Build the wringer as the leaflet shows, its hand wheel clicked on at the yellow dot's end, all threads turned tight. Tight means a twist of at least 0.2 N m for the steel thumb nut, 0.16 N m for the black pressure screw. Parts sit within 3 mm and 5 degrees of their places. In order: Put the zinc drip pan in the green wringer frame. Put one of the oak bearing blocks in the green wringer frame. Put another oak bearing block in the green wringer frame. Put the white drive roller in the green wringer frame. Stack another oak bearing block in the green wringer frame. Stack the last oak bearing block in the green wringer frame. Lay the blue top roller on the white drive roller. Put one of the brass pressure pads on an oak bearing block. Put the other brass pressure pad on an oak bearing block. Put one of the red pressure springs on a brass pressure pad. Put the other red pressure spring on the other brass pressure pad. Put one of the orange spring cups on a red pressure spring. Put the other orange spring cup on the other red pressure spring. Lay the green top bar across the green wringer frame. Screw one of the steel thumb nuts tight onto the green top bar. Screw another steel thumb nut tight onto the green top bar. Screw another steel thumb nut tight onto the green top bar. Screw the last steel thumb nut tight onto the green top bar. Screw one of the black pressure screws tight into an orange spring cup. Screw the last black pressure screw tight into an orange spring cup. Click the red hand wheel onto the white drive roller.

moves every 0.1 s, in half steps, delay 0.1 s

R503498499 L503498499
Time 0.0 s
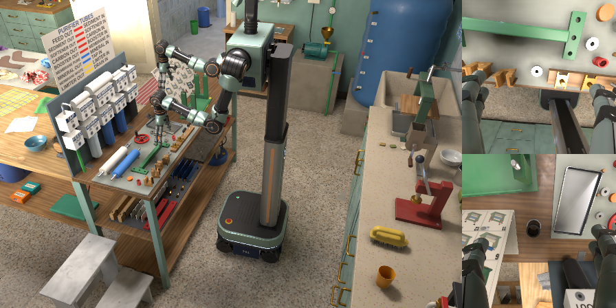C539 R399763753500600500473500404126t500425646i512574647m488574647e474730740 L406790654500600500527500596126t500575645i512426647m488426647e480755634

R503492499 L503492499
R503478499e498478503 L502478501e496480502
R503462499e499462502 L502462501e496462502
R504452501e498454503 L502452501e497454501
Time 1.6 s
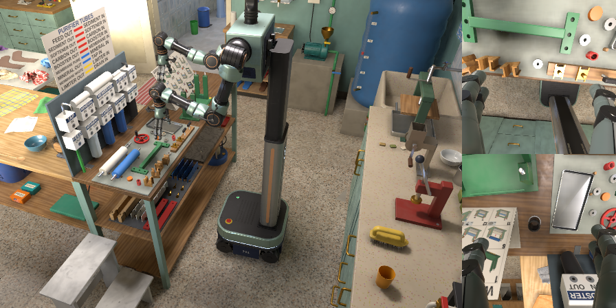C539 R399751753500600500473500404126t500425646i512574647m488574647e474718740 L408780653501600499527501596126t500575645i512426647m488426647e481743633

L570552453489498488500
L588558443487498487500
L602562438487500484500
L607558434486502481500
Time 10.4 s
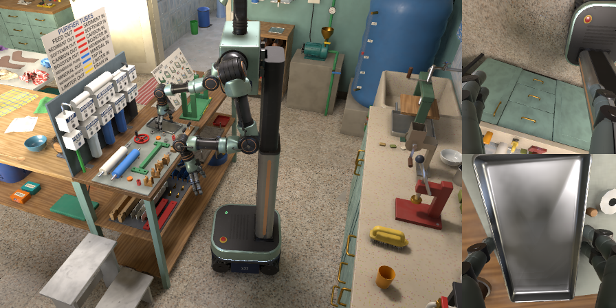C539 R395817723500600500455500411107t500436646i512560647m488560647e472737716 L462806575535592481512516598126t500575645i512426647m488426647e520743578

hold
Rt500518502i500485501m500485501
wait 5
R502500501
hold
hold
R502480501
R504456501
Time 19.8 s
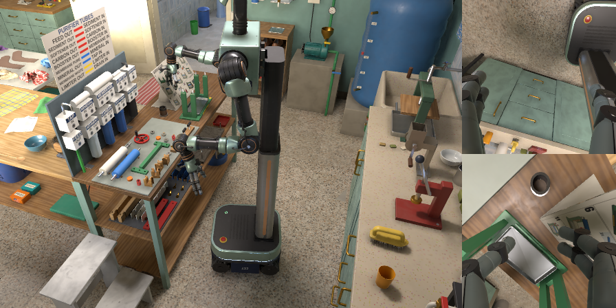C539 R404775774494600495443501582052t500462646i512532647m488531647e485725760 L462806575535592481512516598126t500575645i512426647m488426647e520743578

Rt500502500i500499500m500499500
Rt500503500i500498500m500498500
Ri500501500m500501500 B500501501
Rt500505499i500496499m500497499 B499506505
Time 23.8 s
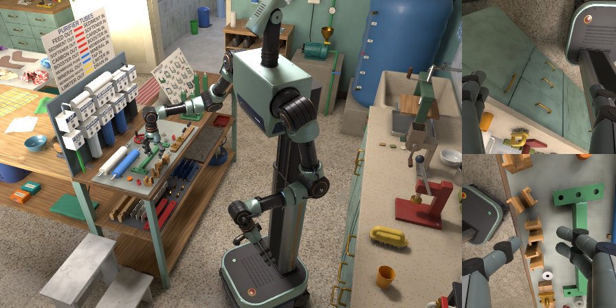C539 R400798621498600492410502543044t500468646i512530646m488529646e475733651 L530806478540592500463516592126t500575645i512426647m488426647e580743508

R508510498
R504502501
hold
hold
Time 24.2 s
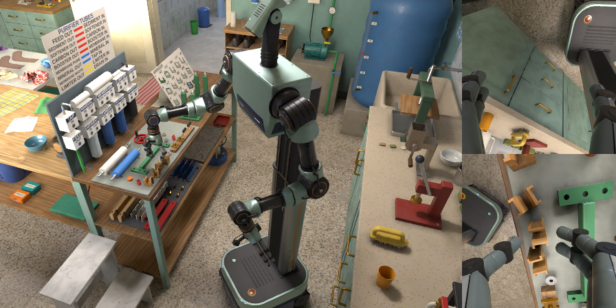C539 R401800620498600492410501543044t500468646i512530646m488529646e477734651 L530806477540592500463516592126t500575645i512426647m488426647e580743508

hold
hold
R502512497502496501500
R503528495502494501500
R506536494502494501500
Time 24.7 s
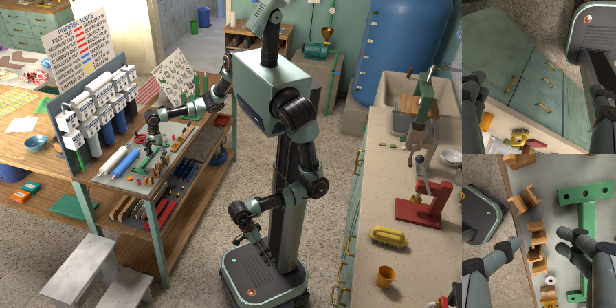C539 R401801620497600492409501542044t500468646i512530646m488529646e477734650 L530806478540592500463516592126t500575645i512426647m488426647e580743508

R504536498
R503530499500498500500
R503520499
R503510499
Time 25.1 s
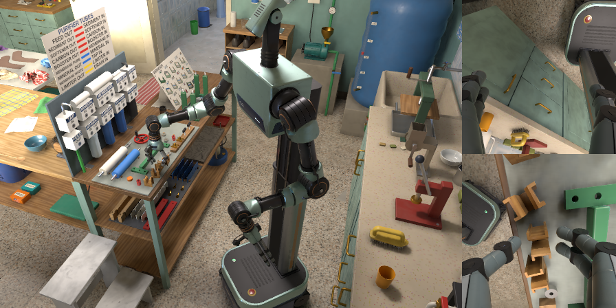C539 R401809620498600493408501539044t500468646i512530646m488529646e477736646 L530806477540592500463516592126t500575645i512426647m488426647e580743508

hold
hold
Rt500504500i500496500m500496500
Rt500505500i500495500m500495500
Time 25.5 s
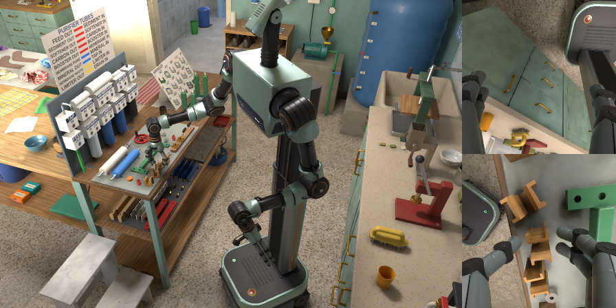C539 R401811620498600493408501539044t500469646i512530646m488529646e477737646 L530806477540592500463516592126t500575645i512426647m488426647e580743508

Rt500505500
Rt500505500i500495500m500495500
Rt500505500i500496500m500495500
Rt500505500i500496500m500495500
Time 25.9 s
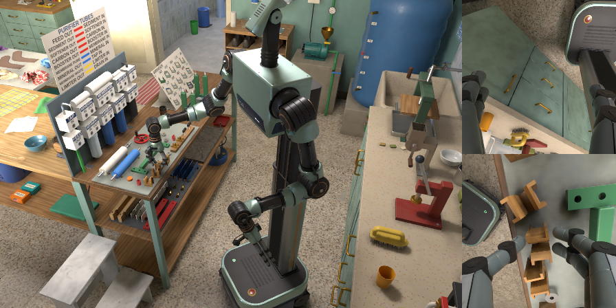C539 R401811620498600493408501539032t500475646i512524646m488524646e478737646 L530806477540592500463516592126t500575645i512426647m488426647e580743508

Rt500505500i500496500m500495500
Rt500505500i500496500m500495500
Rt500500499i500496500m500501500
Rt500502499i500499500m500499500
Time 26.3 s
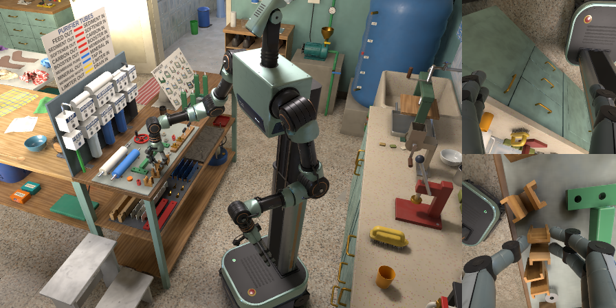C539 R401811620498600493408501539024t500479646i512521647m488519647e478737646 L530806477540592500463516592126t500575645i512426647m488426647e580743508

Rt500506498i500497499m500496499
Rt500510497i500495498m500493498
Ri500494498
Ri500493498m500493498
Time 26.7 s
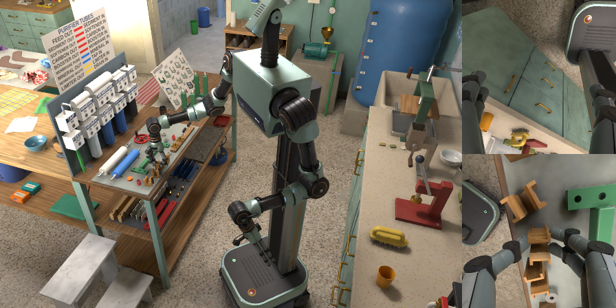C539 R401811620498600493408501539022t500480645i512521646m488519647e478737646 L530806477540592500463516592126t500575645i512426647m488426647e580743508

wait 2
Rm500494498
hold
R502496501
hold
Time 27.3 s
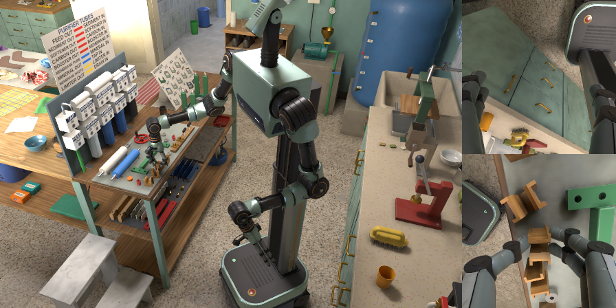C539 R401811620498600493408501539022t500480645i512520646m488518646e478737646 L530806477540592500463516592126t500575645i512426647m488426647e580743508

hold
hold
R497478501502506501500
R491456499502514501500
R471436497502524501500
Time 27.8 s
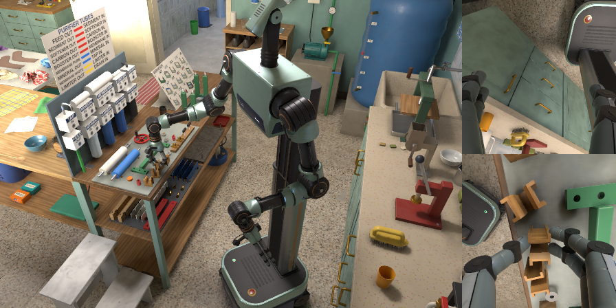C539 R401809620497600493409500541022t500480645i512520646m488518646e477736646 L530806477540592500463516592126t500575645i512426647m488426647e580743508

R450426496501532503500
R436414491501534503500
R437412489500534500500
R441410487500534500500
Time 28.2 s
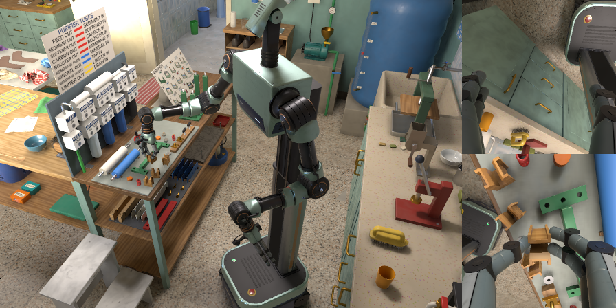C539 R391794619494600495419499559022t500480645i512520646m488518646e470733646 L530806478540592500463516592126t500575645i512426647m488426647e580743508

R449406483500534500500
R452400478500534500500
R456402476498534499500
R462412474498534499500
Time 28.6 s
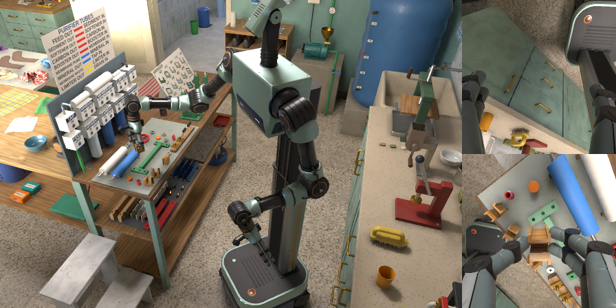C539 R379774615494600496437499578022t500480645i512520646m488518646e458727640 L530806478540592500463516592126t500575645i512426647m488426647e580743508

R465422477500532500500
R478446483500522500500
R488464489499514502500
R497484498
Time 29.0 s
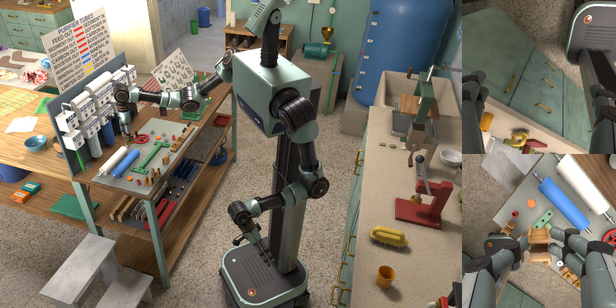C539 R371758611493600497456500590022t500480645i512520646m488518646e449721633 L530806477540592500463516592126t500575645i512426647m488426647e580743508

hold
hold
hold
hold
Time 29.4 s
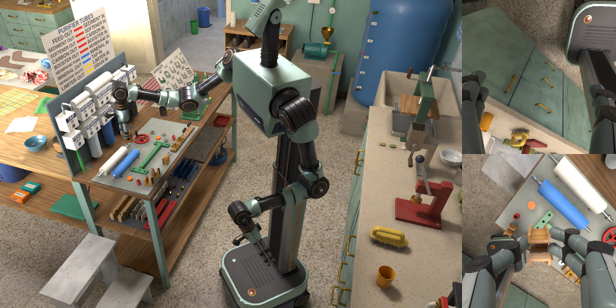C539 R370756610493600496458500591022t500480645i512520646m488518646e448720633 L530806478540592500463516592126t500575645i512426647m488426647e580743508

B500495494
B500486484
B499476472
B498467460
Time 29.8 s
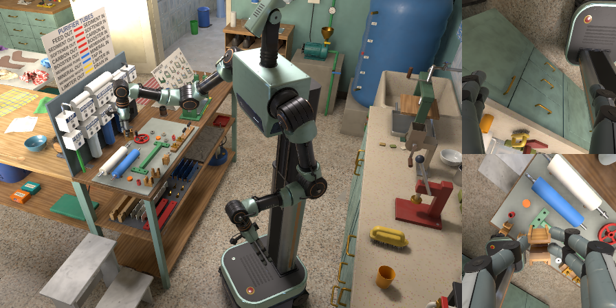C539 R370756617492600497461500592022t500480645i512520646m488518646e448720637 L526806480540592500466515593126t500575645i512426647m488426647e577743510

B498458450
B496449441
B496445435
B495441428
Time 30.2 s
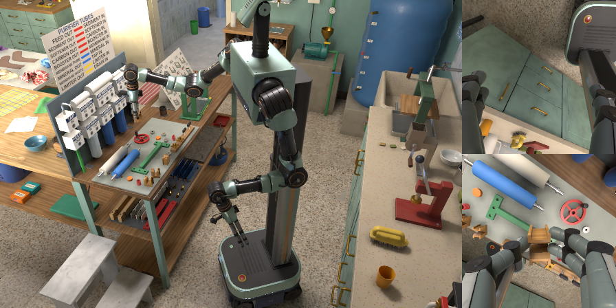C539 R373757665492600498476500597022t500480645i512520646m488518646e453720667 L505806504539592493481516597126t500575645i512426647m488426647e562743523

B495438425
R509494504t500508498i500492497 B494436422
B494435421
B495437424
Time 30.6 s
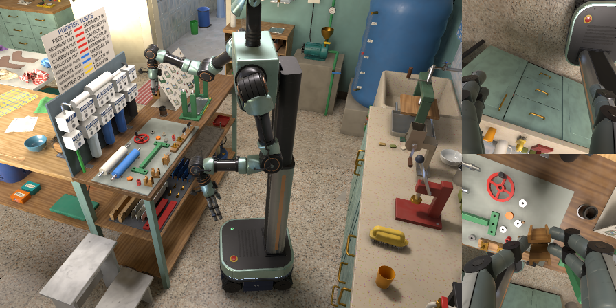C539 R390756728492600500499500600022t500480645i512520646m488518646e468720711 L482806541537592484504516599126t500575645i512426647m488426647e543743546

B495438426
B496444432
B496450439
B497457447
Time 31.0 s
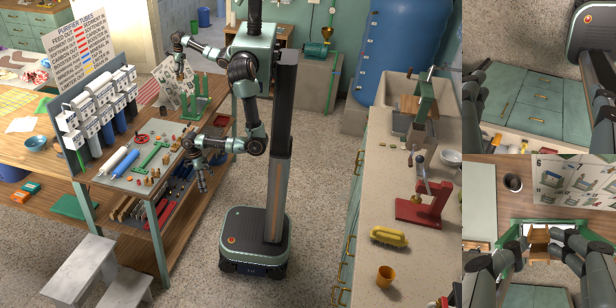C539 R419757783492600501520501598022t500480646i512520646m488518646e493720751 L469805582532592476525516596126t500575645i512426647m488426647e529743573

B498464456
B499473467
B499483479
B500493491
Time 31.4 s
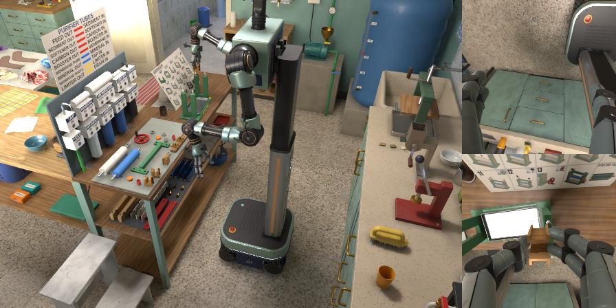C539 R441757810492600502532501595022t500480646i512520646m488518646e511720771 L466805604529592472536516592126t500575645i512426647m488426647e523743590

hold
hold
hold
hold
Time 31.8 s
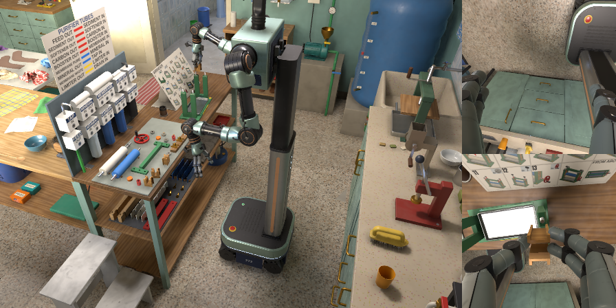C539 R441756810492600503533500595022t500480646i512520646m488518646e514720773 L465806604529592473537516592126t500575645i512426647m488426647e522743592

hold
hold
hold
hold
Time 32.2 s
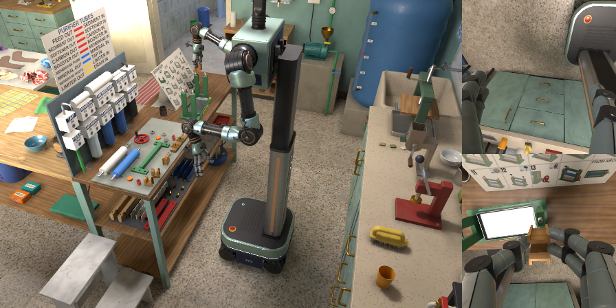C539 R442756812492600502533500594022t500480646i512520646m488518646e514720773 L466805605529592472537516592126t500575645i512426647m488426647e523743593

hold
hold
hold
hold
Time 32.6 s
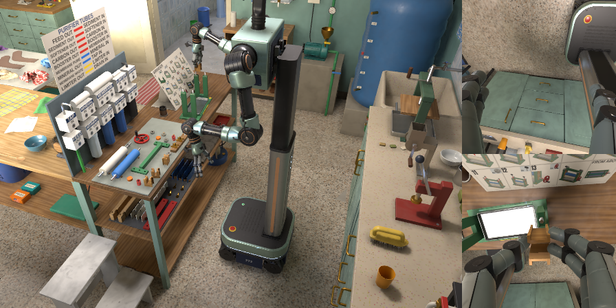C539 R442756811492600502533500594022t500480646i512520646m488518646e514720773 L465806605529592473537516592126t500575645i512426647m488426647e523743593

hold
hold
R504498498
hold
hold
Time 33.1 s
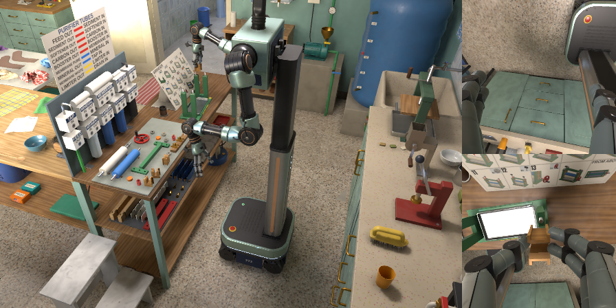C539 R442756811492600502533500594022t500480646i512520646m488518646e514720773 L465806605529592473537516592126t500575645i512426647m488426647e523743593

hold
R509512501498492499500
R513528502498486499500
R514532500497486501500
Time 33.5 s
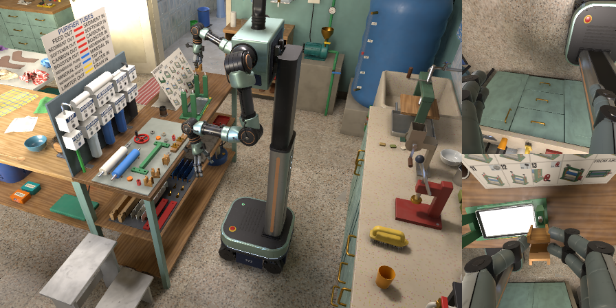C539 R443758812493600501529501596022t500480646i512520646m488518646e514720774 L465806605529592473537516592126t500575645i512426647m488426647e523743593

R513530499497490501500
R507528500500494500500
R504530498
R501540498
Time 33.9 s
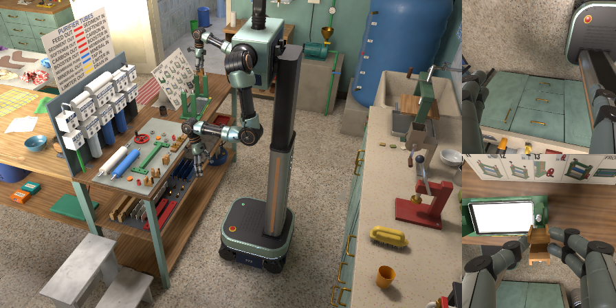C539 R445766812493600500523502597022t500480646i512520646m488518646e517722773 L465806605529592473537516592126t500575645i512426647m488426647e523743593

R501554498
R501570498
R502580497
R502586497
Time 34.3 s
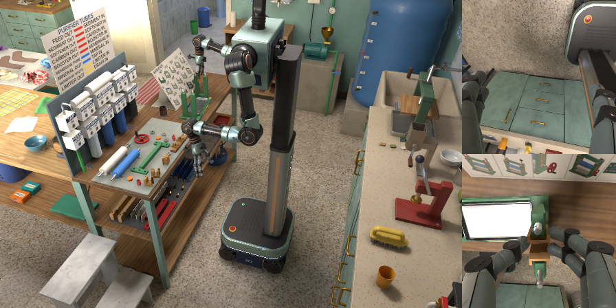C539 R444779812493600500523502597022t500480646i512520646m488518646e517724771 L465806605529592473537516592126t500575645i512426647m488426647e523743593

R503578499
R501564498
R501544498
R501526498
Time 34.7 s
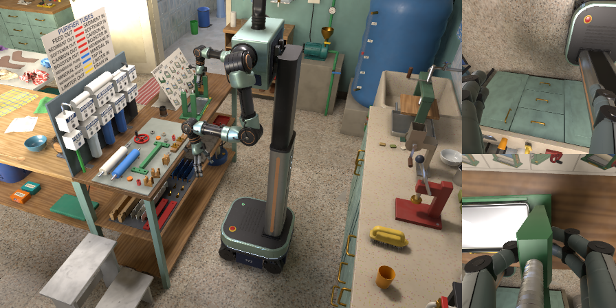C539 R445795812493600500523502597022t500480646i512520646m488518646e514725768 L465806605529592473537516592126t500575645i512426647m488426647e523743593

R502516497
R504506498
R503500499
hold
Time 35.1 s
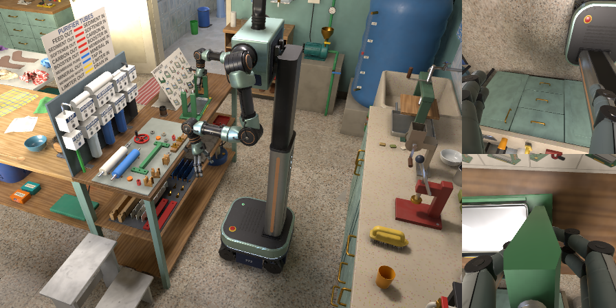C539 R445799812493600500523502597022t500480646i512520646m488518646e513725767 L465806605529592473537516592126t500575645i512426647m488426647e523743593

R501496498
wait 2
Rt500505498i500497499m500498499
Rt500501500i500499500m500499500
Rt500498500i500501500m500502500
Rt500497500i500503500m500503500
Rt500496500i500504500m500504500
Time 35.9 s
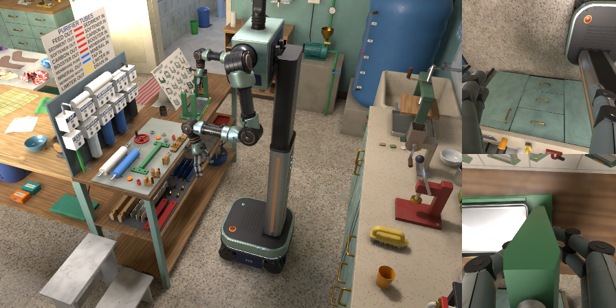C539 R445799812493600500523502597025t500478646i512521646m488519647e513725767 L465806605529592473537516592126t500575645i512426647m488426647e523743593

Rt500492500i500508500m500508500
Ri500506500m500508500
hold
hold
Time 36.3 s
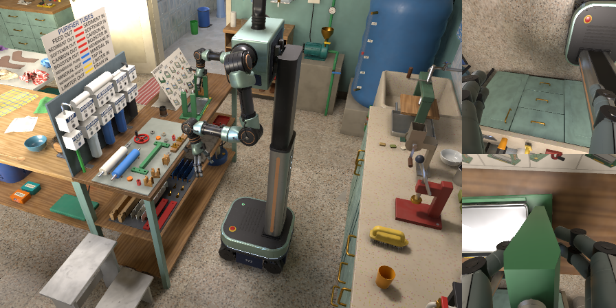C539 R445799812493600500523502597039t500471646i512528646m488527647e513725767 L465806605529592473537516592126t500575645i512426647m488426647e523743593

hold
R501488498
R501472498
R503448499
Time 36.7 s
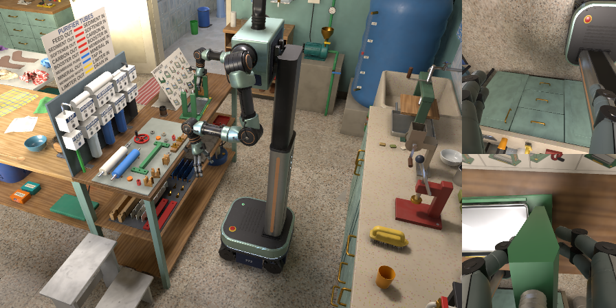C539 R444797812493600500523502597042t500470646i512529646m488529647e513725767 L465806605529592473537516592126t500575645i512426647m488426647e523743593

R504426498
R504408498
R503398499
R499398494500494500500t500499499i500501500m500501500
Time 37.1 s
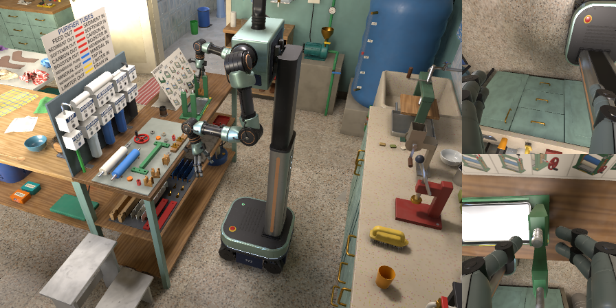C539 R445781812492600500523501597042t500470646i512529646m488529646e517725769 L465806605529592473537516592126t500575645i512426647m488426647e523743593

R496404488499484502500
R486424464499466502500t500499500
R476464431501448498500
R468492414499442497500
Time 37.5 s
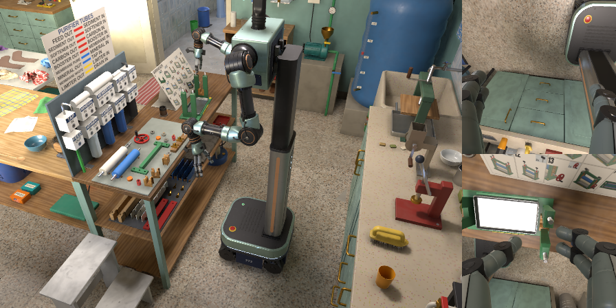C539 R443763807492600499505501600043t500469645i512529646m488530647e517723772 L465806605529592472537516592126t500575645i512426647m488426647e523743593

R470504415499444497500
R477504437500456500500
R487504458500470500500
R494502479498484499500
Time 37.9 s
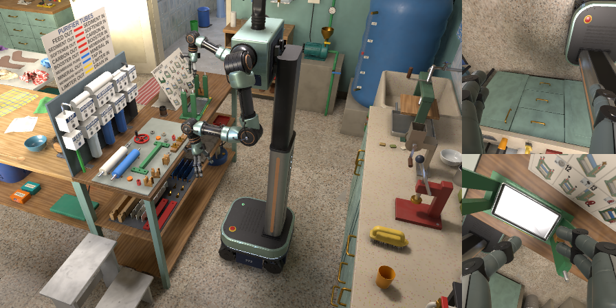C539 R436764791494600497468501595044t500469646i512529646m488530647e511727763 L465806605529592473537516592126t500575645i512426647m488426647e523743593

hold
hold
hold
hold
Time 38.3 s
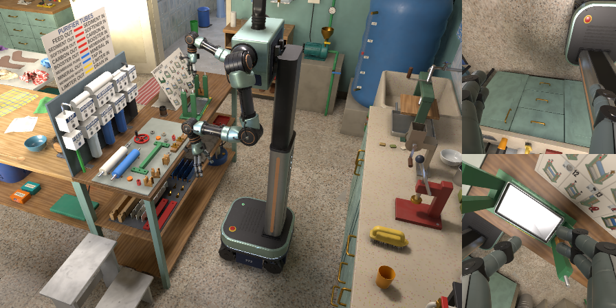C539 R436765790494600496464502593044t500469646i512529646m488530647e509727761 L465806605529592473537516592126t500575645i512426647m488426647e523743593

B499502503
B496510514
B491521528
B487532542
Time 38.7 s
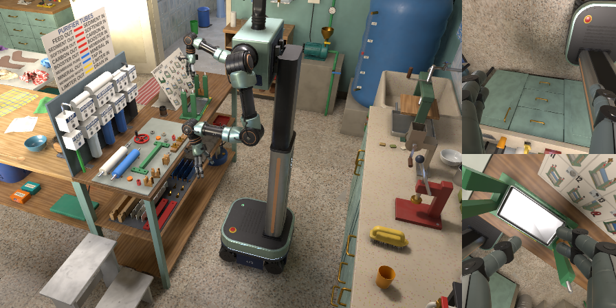C539 R432765785494600495461503592044t500469646i512529646m488530647e508727759 L467805601530592473534517593126t500575645i512426647m488426647e524743591

B483540554
B479547564
B477550569
B476552571
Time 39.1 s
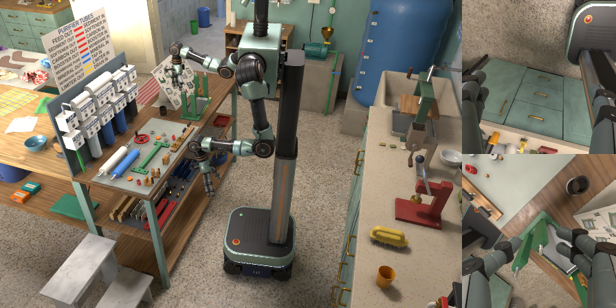C539 R415765742495600494446502584044t500469646i512529646m488530647e495727734 L481806567534592479518516597126t500575645i512426647m488426647e537743570

B477551571
B477550569
B480543560
B484536551
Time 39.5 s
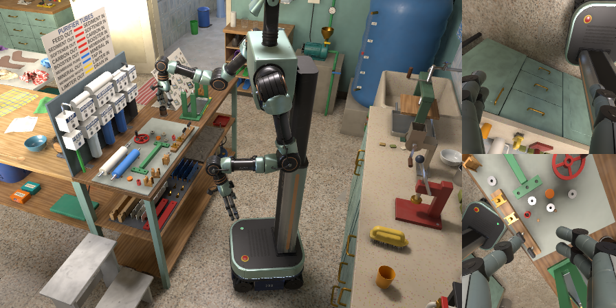C539 R405764691497600494430502571044t500469646i512529646m488530647e484727698 L505806533537592487497516599126t500575645i512426647m488426647e560743547

B489527538
B493517523
B497506509
hold
